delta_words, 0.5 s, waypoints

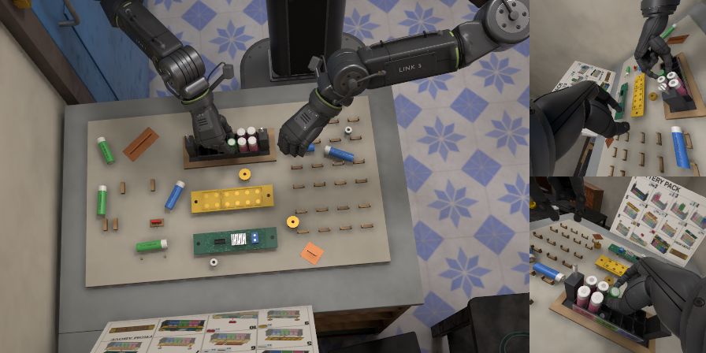R -143 1287 516, 35 94 2, 6 -1 -100, 10, tips 12 24 104, 13 55 105, 5 38 53, -9 36 47, -18 35 43. L -11 1222 478, -10 98 -20, 79 20 58, 11, tips 13 -23 105, 13 -56 106, 5 -37 62, -8 -34 55, -18 -33 50. Base. Camera 1364, -5 95 32, 100 6 0

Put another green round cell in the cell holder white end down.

R left 33 up 41 away 15 tipnear 10 cw 1 tipleft 4 open 1t500498500i500499500m500498508r500498506l500498505 L right 0 open 1t500500500i500500500m500500500r500500500l500500500 B500500500
